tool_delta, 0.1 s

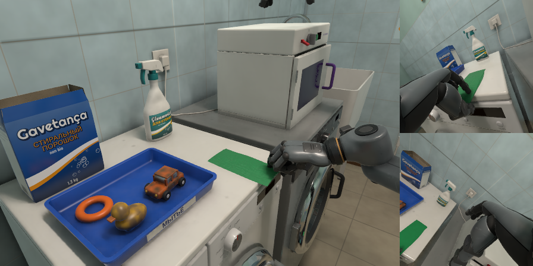R 219 -21 724, 0 100 0, -77 0 63, 96, tips 17 -13 122, 29 106 123, 6 107 125, -18 107 121. L 196 389 580, -39 87 31, 89 44 -10, 12, tips 17 -27 124, 25 -67 125, 6 -44 75, -13 -40 67. Camera 396, -2 43 90, 100 4 0

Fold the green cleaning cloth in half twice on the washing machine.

R500500500 L500498499500500500494t500496500i500505500m500500500r500500500
